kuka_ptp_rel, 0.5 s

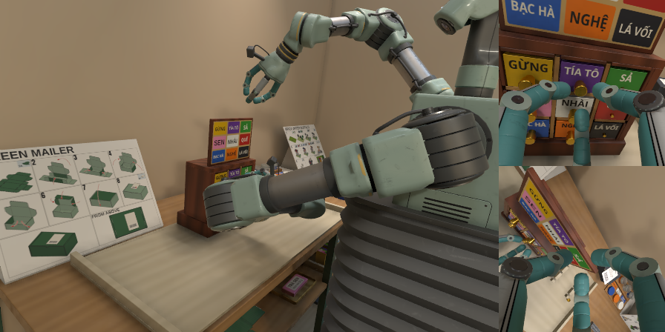R joints 140 13 -116 99 118 -77 164, 564 -26 437, 64 0 -77, 38 -87 32, 24, tips 0 -20 146, 18 10 146, -18 10 147. L joints 64 17 -104 118 13 -123 -91, 547 -3 179, 99 -11 -4, -6 -76 64, 29, tips 0 22 146, 20 -11 146, -20 -11 146. Torso joints 373. Base. Camera 15 739 456, 56 -80 -24, -80 -59 9

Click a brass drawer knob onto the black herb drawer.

R: PTP_REL {A1 -0.04, A2 0.00, A3 0.00, A4 -0.05, A5 -0.01, A6 0.00, A7 -0.04}
R: GRIP(24.6)
L: PTP_REL {A1 -1.74, A2 -0.07, A3 1.57, A4 3.14, A5 0.73, A6 -3.56, A7 -1.17}
L: GRIP(17.8)
L: SET_thumb({thumb_x 0.0, thumb_y -3.0, thumb_z -0.6})
L: SET_index({index_x -3.0, index_y 2.0, index_z -0.4})
L: SET_middle({middle_x 2.5, middle_y 0.7, middle_z -0.4})
